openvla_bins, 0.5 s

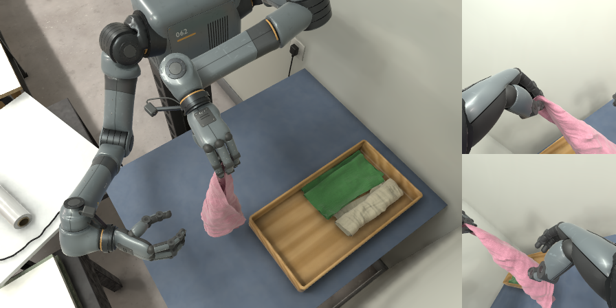R -141 173 855, 78 -42 46, 61 68 -41, 45, tips 16 16 123, 26 77 125, 6 78 125, -15 77 121. L -21 32 758, 32 79 52, -39 -39 83, 0, tips 15 -45 121, 24 -55 125, 6 -56 124, -13 -51 121. Base. Camera 1938, -1 -50 -87

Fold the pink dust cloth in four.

131 126 131 129 123 116 118 128 128 128 128 128 128 128 128 128 128 128 128 129 117 131 139 148 170 0 128 128 128 128 128 128 128 128 128 128 128 128 128 128 128
